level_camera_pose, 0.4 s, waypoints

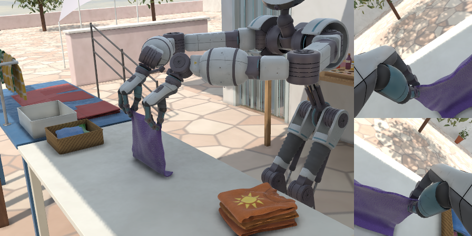R -221 516 1757, -2 100 -1, -85 -2 -52, 0, tips 22 54 153, 29 70 156, 4 60 153. L -108 518 1567, -1 100 -1, 86 2 51, 0, tips 23 -46 154, 31 -64 155, 7 -61 153. Base. Camera 747, -2 30 95, 100 5 0
R445629689498600499415498448000t500500500i500500500m500500500 L473629642499600499586502551000t500500500i500500500m500500500 B500500500

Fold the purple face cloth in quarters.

R434640683500600499415500448000t504537482i499473488m502490495 L463641635500600499586501552000t503461482i498526487m500507495
